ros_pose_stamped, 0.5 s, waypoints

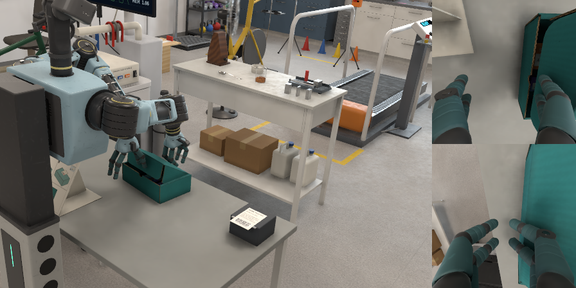R 573 12 79, 17 -2 -99, -98 9 -17, 17, tips 18 -17 131, 19 16 131, -19 16 131, -19 -17 131. L 330 34 121, 3 0 -100, 99 -10 3, 112, tips 19 64 132, 19 -66 131, -19 -66 131, -19 64 132. Base. Camera -728 -1196 968, 72 56 -41, 64 -77 7
right_pose: {position: {x: 0.5726, y: 0.0124, z: 0.0793}, orientation: {x: -0.671, y: 0.737, z: -0.064, w: 0.056}}
right_gripper: {position: 0.0167}
right_thumb: {thumb_x: 0.0184, thumb_y: -0.0168, thumb_z: 0.1311}
right_index: {index_x: 0.0186, index_y: 0.0161, index_z: 0.1307}
right_middle: {middle_x: -0.0186, middle_y: 0.0159, middle_z: 0.1310}
right_ring: {ring_x: -0.0186, ring_y: -0.0171, ring_z: 0.1315}
left_pose: {position: {x: 0.3301, y: 0.0345, z: 0.1207}, orientation: {x: 0.741, y: 0.672, z: 0.010, w: 0.013}}
left_gripper: {position: 0.1117}
left_thumb: {thumb_x: 0.0187, thumb_y: 0.0642, thumb_z: 0.1319}
left_index: {index_x: 0.0186, index_y: -0.0663, index_z: 0.1309}
left_middle: {middle_x: -0.0186, middle_y: -0.0662, middle_z: 0.1310}
left_ring: {ring_x: -0.0186, ring_y: 0.0641, ring_z: 0.1319}
base: {forward: 0.0000, left: 0.0000, turn_left: 0.000}

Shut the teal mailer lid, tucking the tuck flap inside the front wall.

right_pose: {position: {x: 0.5718, y: 0.0127, z: 0.0785}, orientation: {x: -0.671, y: 0.736, z: -0.065, w: 0.056}}
right_gripper: {position: 0.0181}
right_index: {index_x: 0.0186, index_y: 0.0175, index_z: 0.1309}
right_middle: {middle_x: -0.0186, middle_y: 0.0199, middle_z: 0.1320}
right_ring: {ring_x: -0.0186, ring_y: -0.0169, ring_z: 0.1315}
left_pose: {position: {x: 0.3361, y: 0.0336, z: 0.1170}, orientation: {x: 0.740, y: 0.672, z: 0.010, w: 0.012}}
left_thumb: {thumb_x: 0.0187, thumb_y: 0.0682, thumb_z: 0.1297}
left_index: {index_x: 0.0186, index_y: -0.0662, index_z: 0.1310}
left_middle: {middle_x: -0.0186, middle_y: -0.0661, middle_z: 0.1311}
left_ring: {ring_x: -0.0186, ring_y: 0.0684, ring_z: 0.1299}
